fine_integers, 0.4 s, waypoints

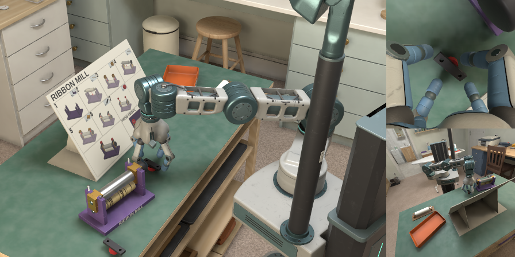R 437 254 42, 0 0 -100, 99 15 0, 80, tips 0 -50 157, 34 0 155, 0 50 158, -34 0 154. Base. Camera -579 1028 1090, 59 -55 -59, -67 -74 2
43692,25448,4176,20413,23857,8,8016,0,-4960,15712,3403,0,15462,0,4956,15769,-3389,0,15429,0,0,0

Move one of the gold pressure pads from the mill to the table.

42788,27299,12218,20267,23986,18,8153,0,-5073,15802,4877,0,15752,0,4988,15767,-4871,0,15721,0,0,0
